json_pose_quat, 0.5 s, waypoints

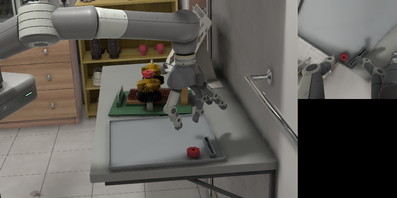R 694 133 112, 0 2 -100, 48 88 2, 47, tips 0 -37 176, 30 125 157, 0 34 178, -30 124 157. Camera 1122 -1168 690, -36 86 -35, 93 37 -5
{"arm": {"position": [0.694, 0.133, 0.112], "rotation": [0.000, -0.250, -0.968, -0.008], "gripper": 0.047, "thumb": [0.000, -0.037, 0.176], "index": [0.030, 0.125, 0.157], "middle": [0.000, 0.034, 0.178], "ring": [-0.030, 0.124, 0.157]}}

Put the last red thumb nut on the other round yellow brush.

{"arm": {"position": [0.719, 0.104, 0.074], "rotation": [-0.002, -0.218, -0.976, -0.010], "gripper": 0.048, "ring": [-0.030, 0.124, 0.158]}}
